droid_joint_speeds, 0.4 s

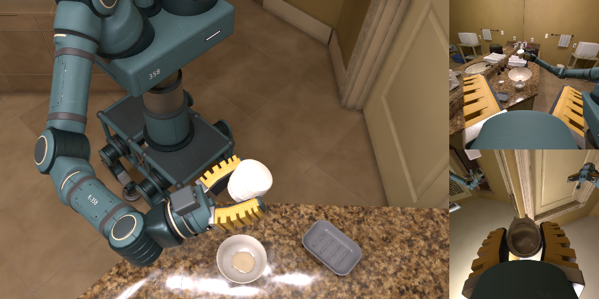R joints 62 106 118 80 146 -57 106, 654 -300 352, 43 82 37, -88 47 0, 49. L joints 21 19 3 100 65 83 51, 539 196 470, 19 -98 -7, -98 -18 -11, 87. Torso joints 216. Camera 834 -550 890, -39 42 -82, 72 70 2

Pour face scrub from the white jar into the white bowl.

[0.06, 0.13, -0.11, -0.10, 0.05, -0.12, -0.24, 0.55, 0.01, -0.01, 0.00, 0.02, 0.00, 0.01, -0.01, 0.00, 0.001]
